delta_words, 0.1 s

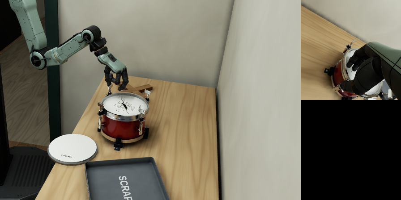R -88 849 1636, 0 100 0, 92 0 -39, 41, tips 21 26 149, 31 85 150, 8 86 150, -14 49 79. Base. Camera 1848, 5 49 87, 100 -9 0

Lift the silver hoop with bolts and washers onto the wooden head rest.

R right 1 tipaway 0 close 4t501504500r500500500
